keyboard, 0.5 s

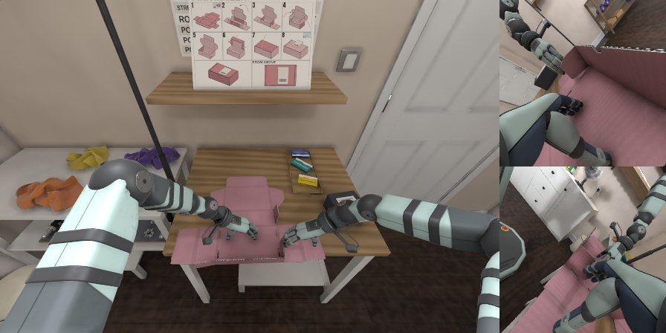R 172 629 304, -9 100 0, -100 -9 -2, 81, tips 12 -10 103, 18 90 103, 3 90 105, -11 90 103. L -32 664 347, 2 100 1, -100 2 -3, 81, tips 13 9 103, 18 -89 104, 3 -89 105, -11 -90 102. Base. Head 0 42. Camera 1457, 0 67 74, 100 0 0

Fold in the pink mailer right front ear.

R> d4 r1 s1 index 0 0 1 L> x10
